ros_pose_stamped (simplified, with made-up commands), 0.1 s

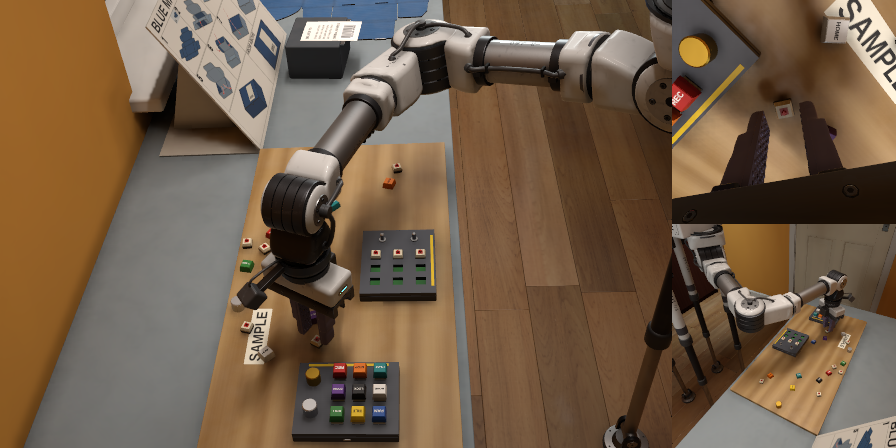R 711 146 46, 0 0 -100, 85 -52 0, 27. Base. Camera 570 855 885, 10 -73 -67, -99 -5 -9
pose: {position: {x: 0.7111, y: 0.1461, z: 0.0456}, orientation: {x: -0.873, y: -0.488, z: 0.000, w: 0.002}}
gripper: {position: 0.0265}
base: {forward: 0.0000, left: 0.0000, turn_left: 0.000}

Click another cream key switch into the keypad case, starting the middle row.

pose: {position: {x: 0.7110, y: 0.1460, z: 0.0425}, orientation: {x: -0.872, y: -0.489, z: 0.000, w: 0.002}}
base: {forward: 0.0000, left: -0.0002, turn_left: 0.000}
